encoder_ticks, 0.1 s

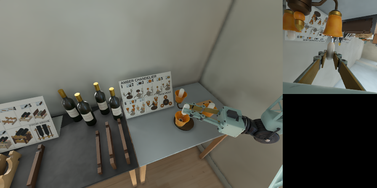R joints 27 51 137 70 87 -7, 523 101 278, 12 99 0, -99 12 1, 30. Torso joints 146. Base. Camera 59 233 780, 69 20 -69, 28 -96 0
2359,2627,3609,2840,3041,1966,30,146,0,0,2048

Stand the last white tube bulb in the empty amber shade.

2359,2653,3604,2841,3035,1947,28,146,0,0,2048
